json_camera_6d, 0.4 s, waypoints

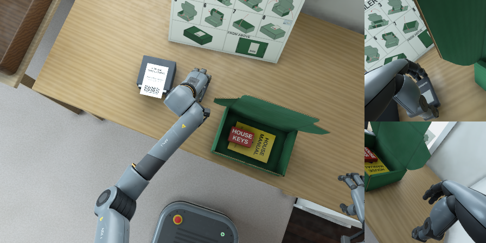R 504 222 967, 1 2 100, 5 -100 2, 70, tips 17 4 123, 28 90 124, 6 90 125, -16 90 121. L 66 -111 1120, 11 21 97, -39 91 -15, 73, tips 16 -3 124, 28 -92 125, 6 -93 125, -17 -91 121. Base. Camera 1888, 0 -16 -99
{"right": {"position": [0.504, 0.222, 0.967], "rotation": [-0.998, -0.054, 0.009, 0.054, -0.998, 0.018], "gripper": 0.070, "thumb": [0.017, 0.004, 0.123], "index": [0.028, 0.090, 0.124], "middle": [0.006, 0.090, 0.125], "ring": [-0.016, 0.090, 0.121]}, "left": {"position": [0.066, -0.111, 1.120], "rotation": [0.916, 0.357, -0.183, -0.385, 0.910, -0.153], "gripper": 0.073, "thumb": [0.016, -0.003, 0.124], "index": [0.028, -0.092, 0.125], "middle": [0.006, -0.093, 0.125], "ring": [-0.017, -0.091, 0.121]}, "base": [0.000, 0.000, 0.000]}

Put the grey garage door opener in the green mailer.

{"right": {"position": [0.504, 0.222, 0.967], "rotation": [-0.998, -0.054, 0.009, 0.054, -0.998, 0.017], "gripper": 0.070, "thumb": [0.017, 0.004, 0.123], "index": [0.027, 0.090, 0.124], "middle": [0.006, 0.091, 0.125], "ring": [-0.017, 0.091, 0.121]}, "left": {"position": [0.041, -0.069, 1.057], "rotation": [0.918, 0.352, -0.184, -0.381, 0.911, -0.155], "gripper": 0.058, "thumb": [0.017, -0.023, 0.124], "index": [0.027, -0.080, 0.125], "middle": [0.006, -0.087, 0.125], "ring": [-0.017, -0.089, 0.121]}, "base": [0.000, 0.000, 0.000]}
